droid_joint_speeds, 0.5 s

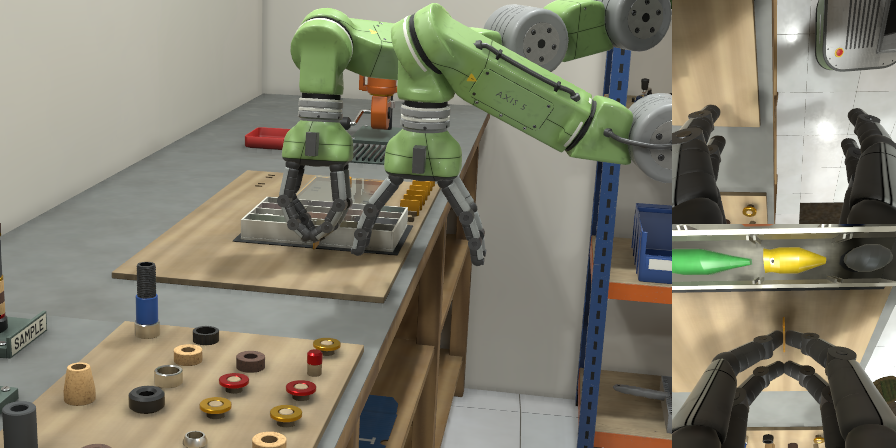R joints -27 35 31 31 151 112 -3, 594 107 852, 2 16 -99, -100 9 0, 0, tips 19 -6 147, 18 7 147, -18 6 146, -18 -6 146. L joints 3 -22 65 74 112 158 103, 448 216 870, 0 0 -100, -99 10 0, 126, tips 18 74 147, 18 -74 147, -18 -74 146, -18 74 147. Torso joints 688. Base. Camera 428 1561 1262, 9 -96 -26, -99 -10 3

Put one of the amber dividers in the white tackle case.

[0.04, -1.29, 0.80, 0.98, -0.34, 0.05, -0.14, 1.00, 0.000, 0.000, 0.000, 0.000, 0.000, 0.000, 0.000, 0.000, 0.000, 0.000, 0.000, 0.000, 0.00, 0.00, 0.00, 0.00, 0.00, 0.00, 0.00, 0.00, 0.000, 0.000, 0.000, 0.000, 0.000, 0.000, 0.000, 0.000, 0.000, 0.000, 0.000, 0.000, 0.000, 0.000, 0.000, 0.000]
